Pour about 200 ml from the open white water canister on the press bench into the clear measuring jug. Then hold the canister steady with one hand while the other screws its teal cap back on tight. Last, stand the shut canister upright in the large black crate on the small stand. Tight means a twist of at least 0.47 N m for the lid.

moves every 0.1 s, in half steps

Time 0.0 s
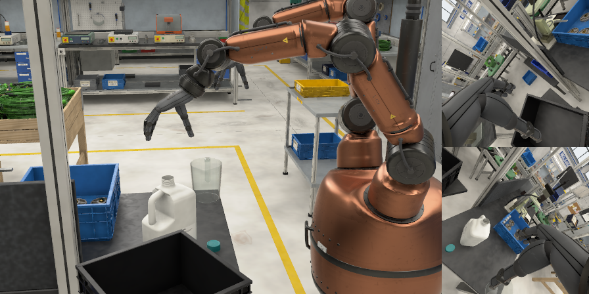C518 R510585655501600500401501490081t513490603i518589604m503590605r489590602e609524648 L469586534499600500599501510080t513510603i518411604m503411605r489410602e570533522

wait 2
Li501500500r500509501
Lm501500500r500536496
Li502500500m502500500r502554473
Lr502546457
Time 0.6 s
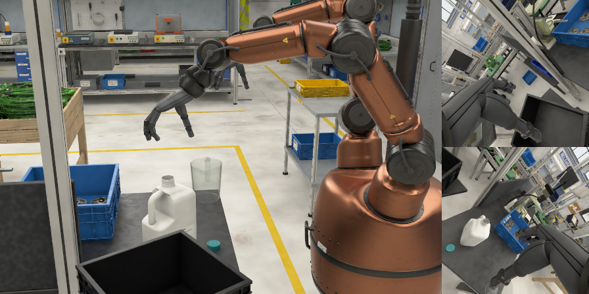C518 R510585655501600500401501490081t513490603i518589604m503590605r489590602e609524648 L469586534499600500599501510080t513510603i519411604m504411605r489443598e570533522

Lr503524461
hold
Lr500501493
Lr500500496
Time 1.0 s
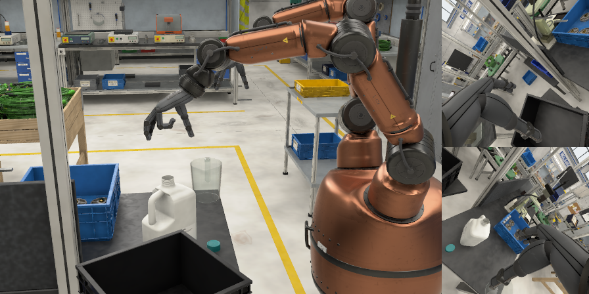C518 R510585655501600500401501490081t513490603i518589604m503590605r489590602e609524648 L469586534499600500599501510080t513511603i520411604m505411605r492467559e570533522

R500502500 L500502500r500499496
R500510500e500512500 L500510500r500499497e500512500
R502522500e500524500 L500522500e500524500
R502532500e502536500 L502532500e500534500
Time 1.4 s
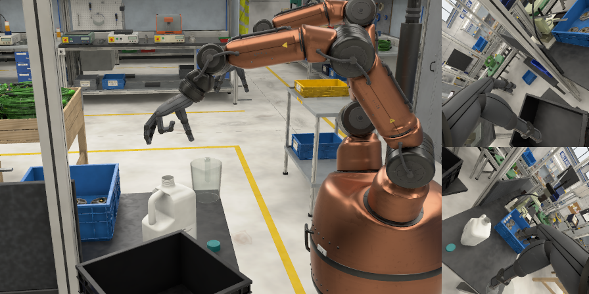C518 R510588655501600500401501490081t513490603i518589604m503590605r489590602e609526648 L469589534499600500599501510080t513511603i520411604m505411605r492466556e570536522

R500540500e500540500 L502540500e500540500
R500550500e498542500 L500550500e500544500
R500552500e498542500 L500552500e498544500
R500546500e500542500 L500546500e500542500
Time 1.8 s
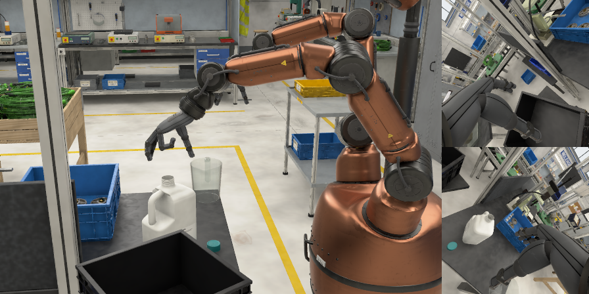C518 R510599655501600500401501490081t513490603i518589604m503590605r489590602e608535648 L469600534499600500599501510080t513511603i520411604m505411605r492466556e570545522

R500542500e500542500 L500540500e500542500
R502540500e500542500 L502540500e500542500
R502540500e500542500 L502542500e500542500
R500542500e500542500 L500542500e500542500
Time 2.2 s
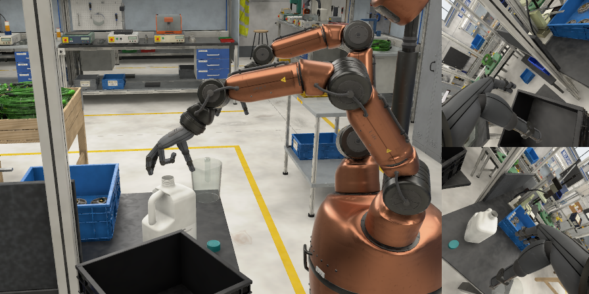C518 R510607655501600500401501490081t513490603i518589604m503590605r489590602e608544648 L469608534499600500599501510080t513511603i520411604m505411605r492466556e570554522

R500540500e500542500 L500538500e500542500
R500540498e500542500 L500540500e500542500
R500540500e500542500 L500540500e500542500
R500542500e500542500 L500542500e500542500
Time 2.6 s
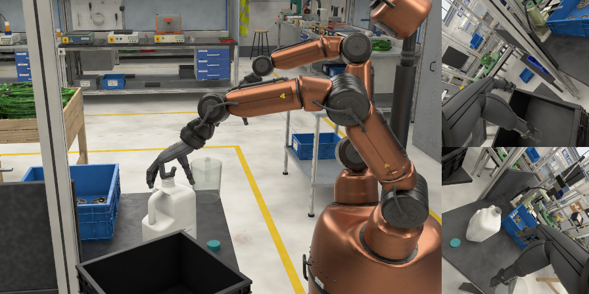C518 R510617655501600500401501490081t513490603i518589604m503590605r489590602e608553648 L469618534499600500599501510080t513511603i520411604m505411605r492466556e570563522

R500540500e500542500 L500540500e500542500
R500542500e500542500 L502542500e500542500
R502540500e500542500 L502540500e500542500
R502542500e500542500 L500542498e500542500
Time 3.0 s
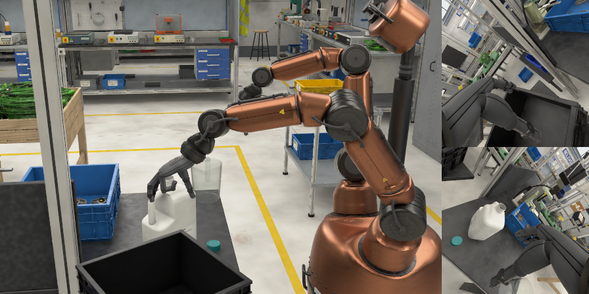C518 R510626655501600500401501490081t513490603i518589604m503590605r489590602e608562648 L469627534499600500599501510080t513511603i520411604m505411605r492466556e570572522

R500538500e500542500 L500540500e500542500
R500538500e500542500 L500538500e500542500
R500532500e502542500 L500532500e502542500
R502522500e502534500 L502522500e502534500
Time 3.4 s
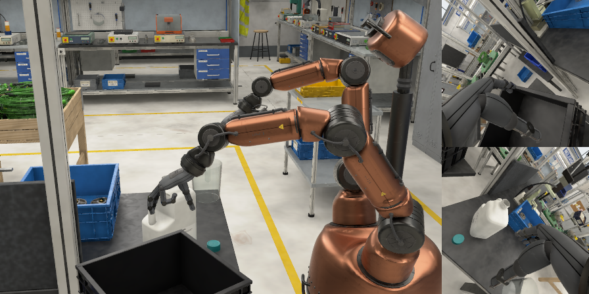C518 R510634655501600500401501490081t513490603i518589604m503590605r489590602e608571648 L469635534499600500599501510080t513511603i520411604m505411605r492466556e570581522

R502512500e502520500 L502510500e502518500
hold
R500500500
hold
hold
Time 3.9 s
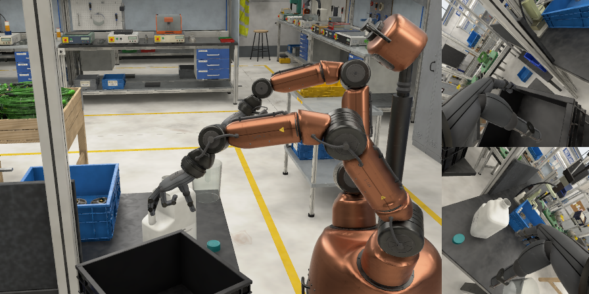C518 R510635655501600500401501490081t513490603i518589604m503590605r489590602e609574648 L469635534499600500599501510080t513511603i520411604m505411605r492466556e570583522

Lt500499500i500501500m500501500
L505502508500504500500t500495501i500508501m500505500
L509502517500510500500
L517504535500518500500t500493501m500505500
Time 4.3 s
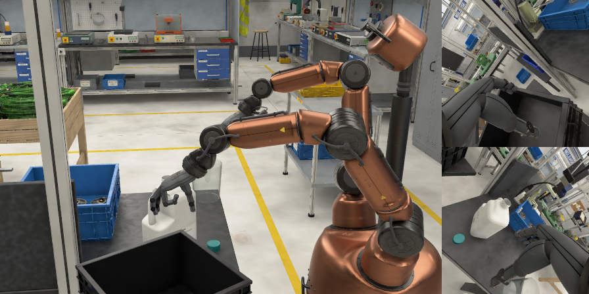C518 R510635655501600500401501490081t513490603i518589604m503590605r489590602e609574648 L471636537499600500600501505077t513506604i520418605m505415605r492466556e571583522

L524506550500524500500m500505500
L529508564500532500500t500491501i500504500r500500499
L534510571500536500500t500499500i501500500r500499500
L536510573500538500500i500499500r500499500
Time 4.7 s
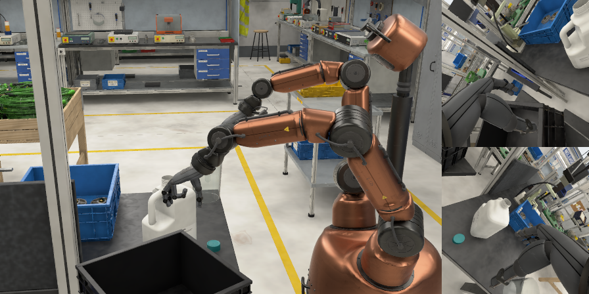C518 R510635655501600500401501490081t513490603i518589604m503590605r489590602e609574648 L476638549499600500599501485067t513500605i520421605m505419605r492466555e573581521

L536510575500538498500i500498500r500500501
L536510575500538498500
L536510575500538500500
L536510573502538500500
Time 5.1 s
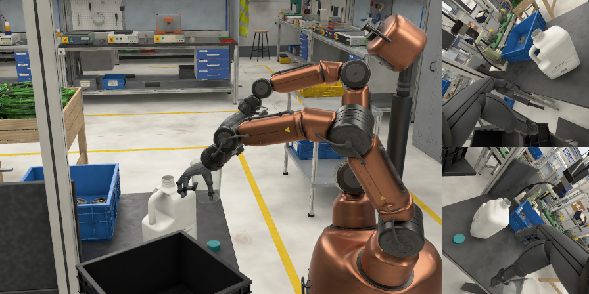C518 R510635655501600500401501490081t513490603i518589604m503590605r489590602e609574648 L485640567499600500589500454070t513502605i520419605m505419605r492466556e574581521

L534510573502538500500
L532516576500538500500
L530522578500538498500
L529532580500538498500
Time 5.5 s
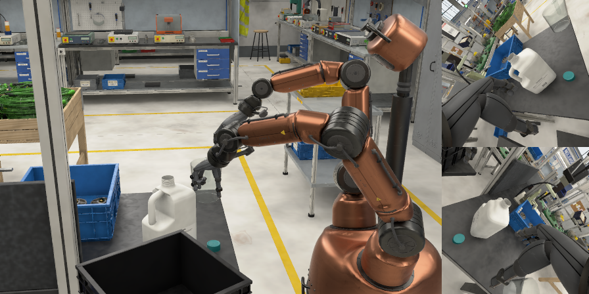C518 R510635655501600500401501490081t513490603i518589604m503590605r489590602e609574648 L491644583500600500573500431070t513502605i520419605m505419605r492466556e571582523

L527540580500538500500
L523550580500538500500
L521554583502538500500
L521554583502538500500
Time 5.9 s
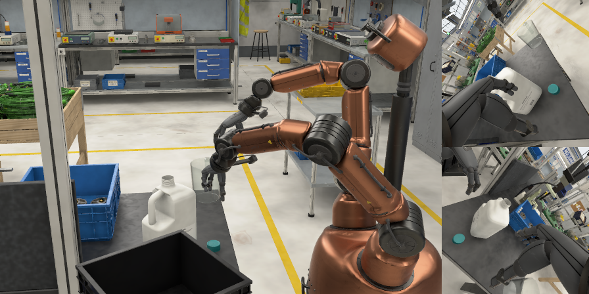C518 R510635655501600500401501490081t513490603i518589604m503590605r489590602e609574648 L496655601500600500550500414070t513502605i520419605m505419605r492466556e562589527

L521554581500538500500r500500499
L518558579500536500500
L514564573500532500500
L509574561502526500500
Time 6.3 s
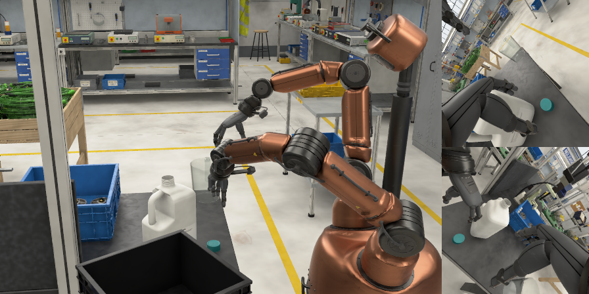C518 R510635655501600500401501490081t513490603i518589604m503590605r489590602e609574648 L500668618500600499527499404070t513502605i520419605m505419605r492466555e552599536

L504582550502520500500
L497592538500514500500
L492596531500512500500
L492592523500508500500
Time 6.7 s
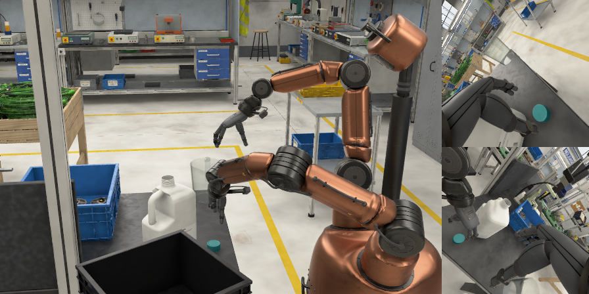C518 R510635655501600500401501490081t513490603i518589604m503590605r489590602e609574648 L499688626500600500516500401070t513502605i520419605m505419605r492466555e543613543

L491580517500506502500
L493556513
L497534508502502500500
L500516504
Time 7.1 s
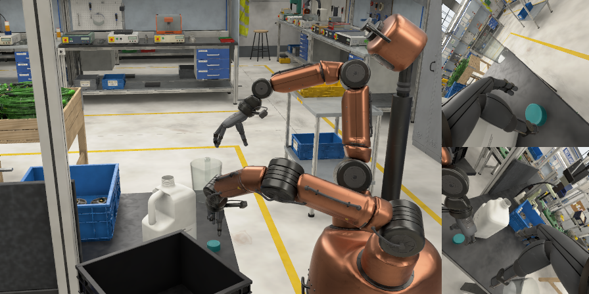C518 R510635655501600500401501490081t513490603i518589604m503590605r489590602e609574648 L497699628500600500514500401070t513502605i520419605m505419605r492466555e540622547

L500504500500500500500
hold
hold
hold
L496512498
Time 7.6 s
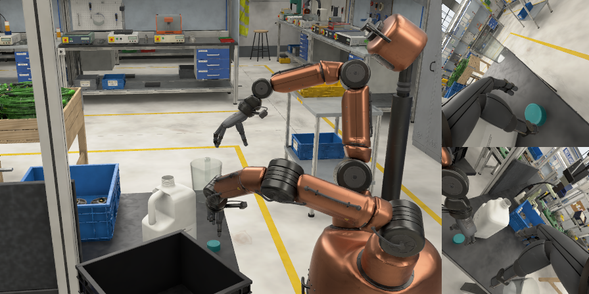C518 R510635655501600500401501490081t513490603i518589604m503590605r489590602e609574648 L497699628500600500514500401070t513502605i520419605m505419605r492466555e539623547

L492528499
L488542499
L488548499
L490544499
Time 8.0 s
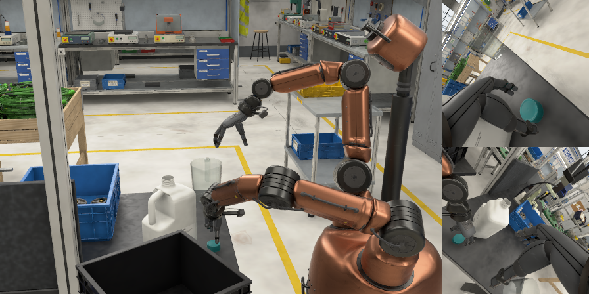C518 R510635655501600500401501490081t513490603i518589604m503590605r489590602e609574648 L495707628500600500514500401070t513502605i520419605m505419605r492466555e538629548

L494534498
L498526500
L500522500
L500516500
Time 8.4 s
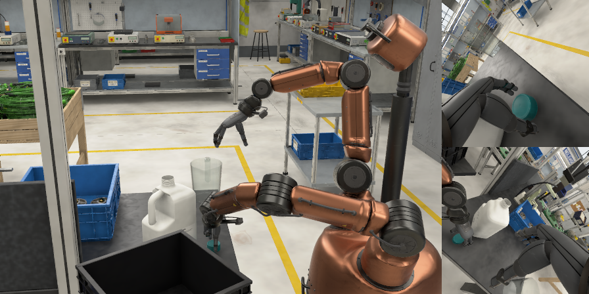C518 R510635655501600500401501490081t513490603i518589604m503590605r489590602e609574648 L494714628500600500514500401070t513502605i520419605m505419605r492466555e537634549

L500510500
L500506500
hold
hold
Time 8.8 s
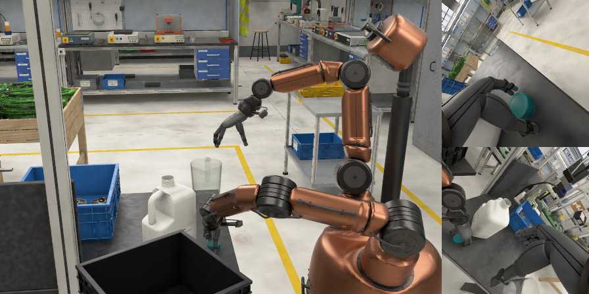C518 R510635655501600500401501490081t513490603i518589604m503590605r489590602e609574648 L494715628500600500514500401070t513502605i520419605m505419605r492466555e536635549

hold
Lt500488500i500512500m500512500
hold
Lt500489500i500511500m500512500
Lt500490500i500511500m500512500
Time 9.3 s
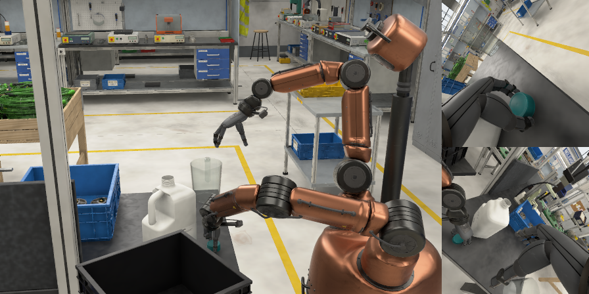C518 R510635655501600500401501490081t513490603i518589604m503590605r489590602e609574648 L494715628500600500514500401047t513491605i520431605m505431605r492466555e536635549

Lt500490500i500512500m500512500
Lt500497500i500509500m500508500
Lt501488498i499502499m500503498r500500499
Lt502474494i499506498m500507496r500500498
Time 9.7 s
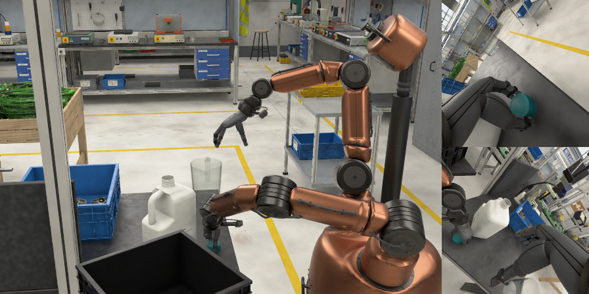C518 R510635655501600500401501490081t513490603i518589604m503590605r489590602e609574648 L494715628500600500514500401042t513490605i520436606m505436606r492466555e536635549

Lt503464490i498511497m500511495r500500497
Lt502468491i498514497m500514495
Lt502468491i498519496m500519495r500500498
Lr500500498
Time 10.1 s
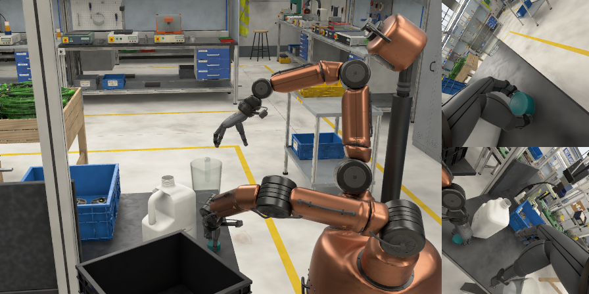C518 R510635655501600500401501490081t513490603i518589604m503590605r489590602e609574648 L494715628500600500514500401040t513487604i520435605m505435605r492466552e536635549

Lt502468490r500500498
Li498517496m499517495r500500498
hold
Ri501507497m500512497r499513495 Lr500500498
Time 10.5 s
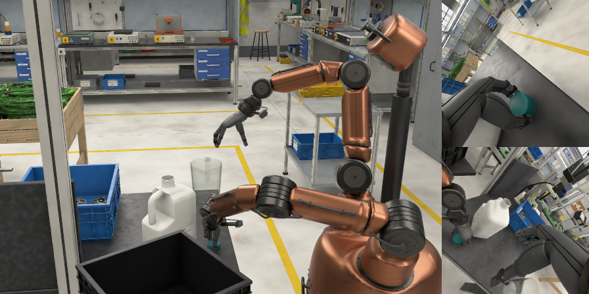C518 R510635655501600500401501490081t513490603i518589604m503590605r489590602e609574648 L494715628500600500514500401039t513487604i520435605m504435605r492466550e536635549

Ri502505498m500514496r498513495
Ri502505498m500514496r498513494
Ri501505497m500513494r498512493 Lr500499499
Ri501505497m500512494r498512492
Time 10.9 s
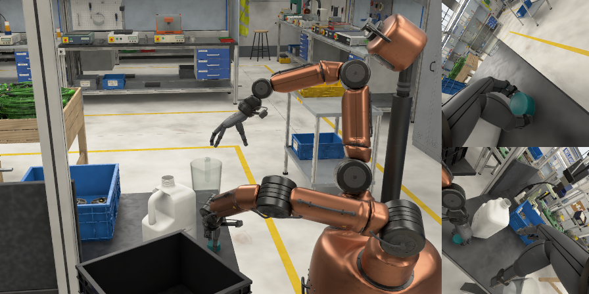C518 R510635655501600500401501490081t513489603i520595602m503608600r487607594e609574648 L494715628500600500514500401039t513487604i520435605m504435605r492466548e536635549

Ri501505497m500510494r499511491
Ri501506497m500507496r499508493
Rm500505497 Lr500499499
Ri500505497
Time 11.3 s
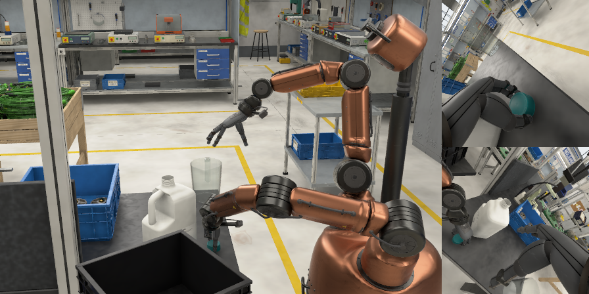C518 R510635655501600500401501490081t513489603i520599600m503616595r486617587e609574648 L494715628500600500514500401039t513487604i520435605m504435605r492465548e536635549

Ri500505497m500503499
Ri500505497m500503499
Rm500503499
Ri500505497m500504498
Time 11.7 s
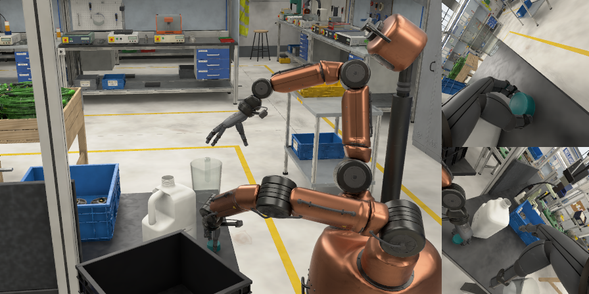C518 R510635655501600500401501490081t513489603i520604597m503621593r486618586e609574648 L494715628500600500514500401039t513487604i520435605m504435605r492464547e536635549

Ri500505496 L502494500
Ri501505496 L502486500
Ri501505496 L502472500
L504456500
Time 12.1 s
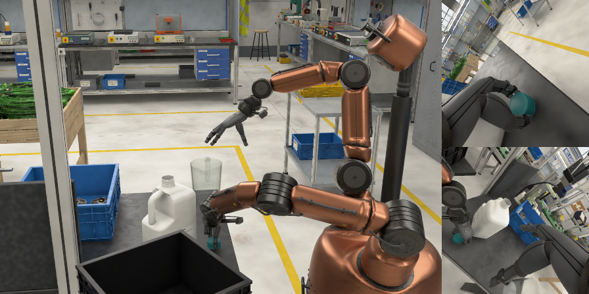C518 R510635655501600500401501490081t513489603i521607594m503623591r486618586e609574648 L494711628500600500514500401039t513487604i520435605m504435605r492464547e537633549

Ri500505496 L506438500
Ri500505496 L508424497
Ri500505496 L509416493500498500500
Ri501505496 L513410487500494500500
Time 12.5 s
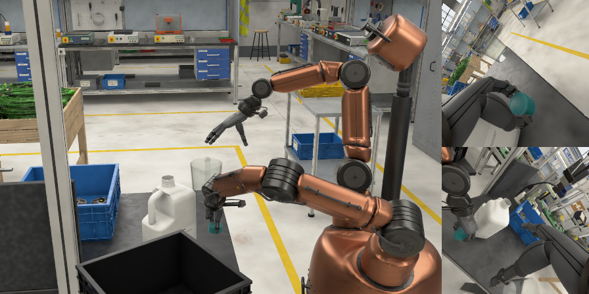C518 R510635655501600500401501490081t513489603i521612591m503623591r486618586e609574648 L496697627500600500514500401039t513487604i520435605m504435605r492464547e540622546

Ri501504496 L513404483500492500500
Ri501504496 L514400479500492500500
Ri500504496 L516400475500492498500
Ri500504496 L516400471500490498500
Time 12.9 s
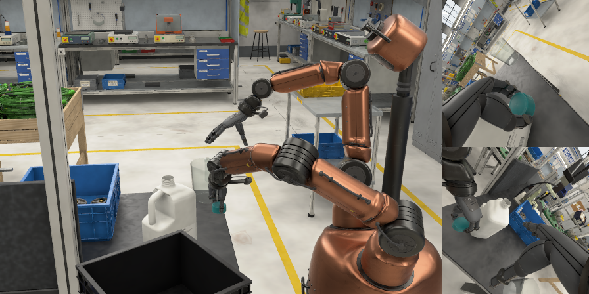C518 R510635655501600500401501490081t513489603i522616587m503623591r486618586e609574648 L499674622500600500521500402039t513487604i520435605m504435605r492464547e546607541

R496500496498500502500 L515408463500486500500
R489498491496502502500i500501499 L516418451500480500500
R474498482491506507500 L517428436498474500500
R457498469485510511500 L518438424498470500500
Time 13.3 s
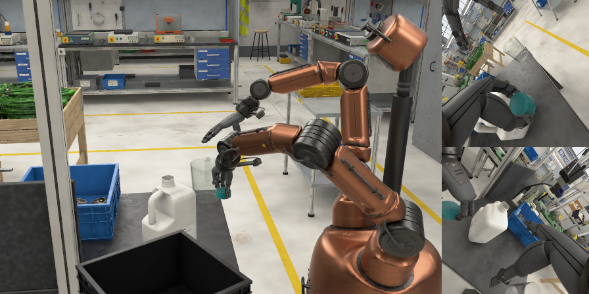C518 R507635653498600496400498492081t513489603i522618585m503623591r486618586e607574648 L503658612500600500534500406039t513487604i520435605m504435605r492464547e557593532

R443496461479514516500 L517444418500466500500
R430496452476516520500 L517446414500464498500
R426496448474516520500 L519450412500464498500
R425498446474516520500 L519452410500464500500
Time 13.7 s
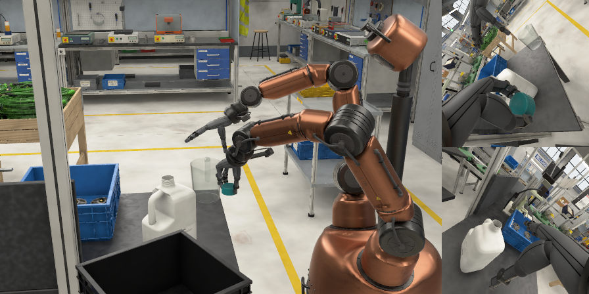C518 R490634641482596478402483506081t513489603i522618585m503623591r486618586e599574648 L507646592500600500560500420039t513487604i520435605m504435605r492464547e573581523

R430498448474518520500 L521456410500462500500
R436500449473520518500 L525464410498462500500
R442502449471520518500 L529472409498464500500
R446502448471520516500 L531478407498464500500
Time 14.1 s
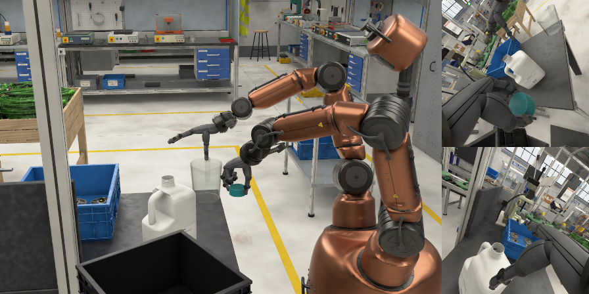C518 R476634629466587463407474525081t513489603i522618585m503623591r486618586e589576648 L513639572500600500580500440039t513487604i520435605m504435605r492464547e591574515

R448504450471520514500 L532484405500464498500
R450504448473520514500 L534486405500464500500
R454508450473522514500 L534488405498464500500t502467490i497518496m501517494
R458508449473522514500 L534488405498462500500
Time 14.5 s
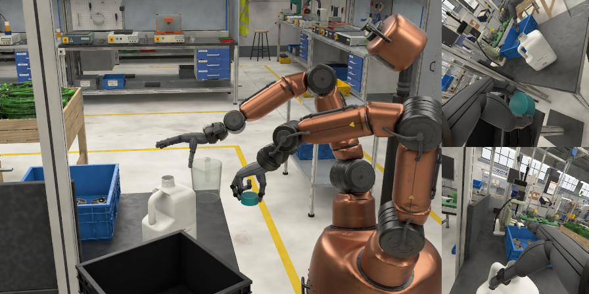C518 R465635618451574453415472544081t513489603i522618585m503623591r486618586e579577642 L520636552500600500593500463039t513487604i520435605m505435605r492464547e608573509

R462512455473522514500 L534488405500462498500
R466514455473524514500 L534488405500464498500
R470516454473524512500 L534490405498464500500
R474518454473524510500 L535490407498464500500
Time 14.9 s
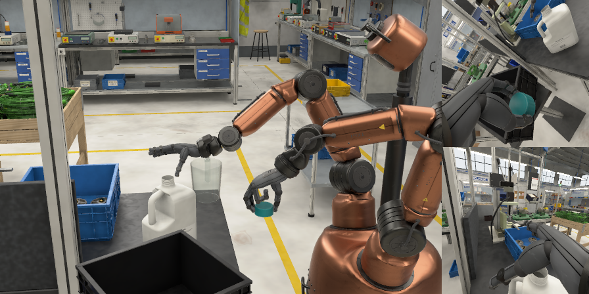C518 R457638608436559450427475564081t513489603i522618585m503623591r486618586e570579636 L527634531500600500600500490040t513487605i519435605m505435605r492464547e623574506

R476522456473524510500 L534488405500462500500
R478524458475526512500 L534488405500462500500
R482528455477526512500 L533488411498466498500
R489532459477528512500 L528490421498470498500
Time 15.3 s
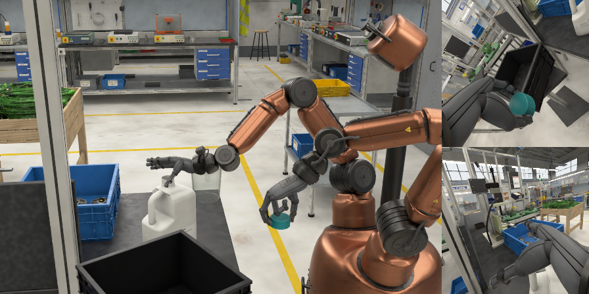C518 R453643599423544454443483580081t513489603i522618585m503623591r486618586e560583627 L535631512500600500599500517040t513487605i519435605m505435605r492464547e634576506

R495538460477528510500e459526443 L521492438500476500500
R499542464479528510500 L515494459500484500500
R501544466481530512500 L508496477500490500500
R503548468481530512500
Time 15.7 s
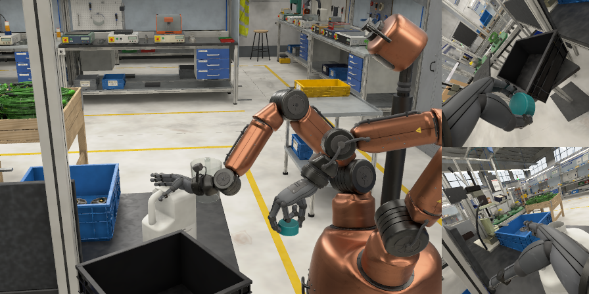C518 R452652592411531467463493593081t513489603i522618585m503623591r486618586e552590615 L537630504500600500596500528040t513487605i519435605m505435605r492464547e638577507

R506552473483530511500 L500500500
R508554479485532513500
R511556485489534515500
R511560491491534515500
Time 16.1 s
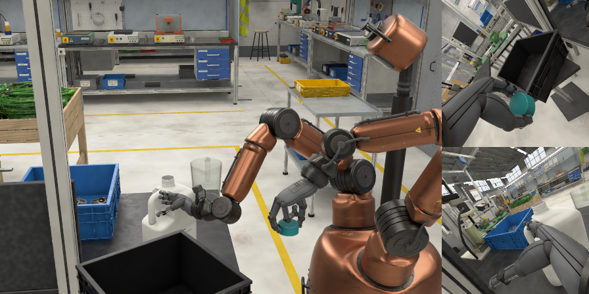C518 R454663588403519487486500599081t513489603i522618585m503623591r486618586e544601603 L537631504500600500596500528040t513487605i519435605m505435605r492464547e638577507

R512558497493532513500
R510552499493528513500
R508540499495522510500
R506526502498514506500
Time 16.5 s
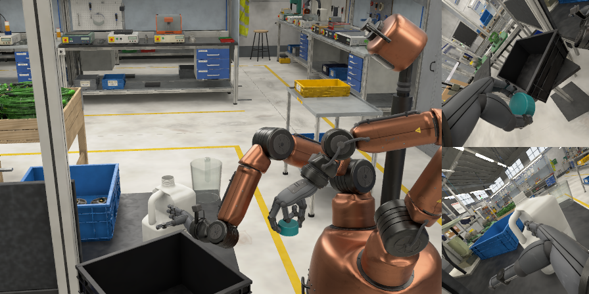C518 R456673588401511503504504600081t513489603i522618585m503623591r486618586e538613594 L537631504500600500596500528040t513487605i519435605m505435605r492464547e638577507

R504512502498508502500
R502504502
R500500500
hold
hold
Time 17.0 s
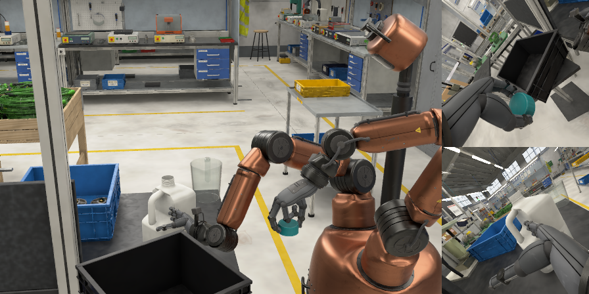C518 R456675589401510507507504600081t513489603i522618585m503623591r486618586e538615593 L537631504500600500596500528040t513487605i519435605m505435605r492464547e638577507

R493502509
R485506517
R474510528
R467512537
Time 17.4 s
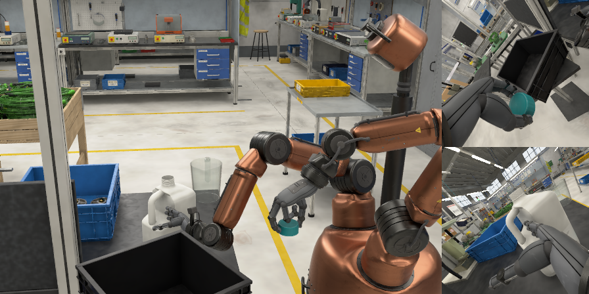C518 R452676593401510507507504600081t513489603i522618585m503623591r486618586e536617595 L537631504500600500596500528040t513487605i519435605m505435605r492464547e638577507

R463510541
R463504541
R461500543
R461500543
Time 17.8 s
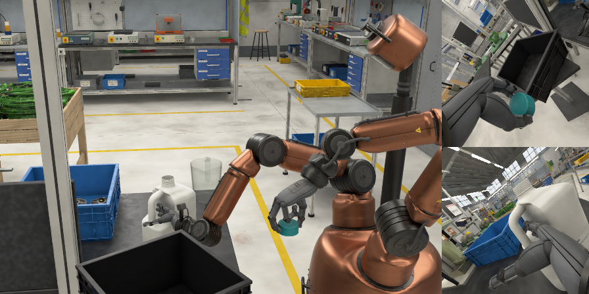C518 R444677602401510507507504600081t513489603i522618585m503623591r486618586e533620599 L537631504500600500596500528040t513487605i519435605m505435605r492464547e638577507

R463500543
R467498539
R471498534
R474500528
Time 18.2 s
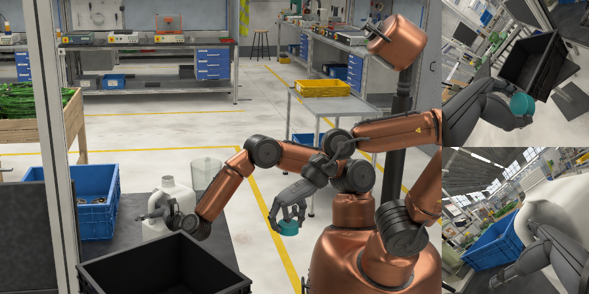C518 R437677610401510507507505600081t513489603i522618585m503623591r486618586e531622603 L537631504500600500596500528040t513487605i519435605m505435605r492464547e638577507

R478500524
R482498522
R485498517
R489500513500500502500
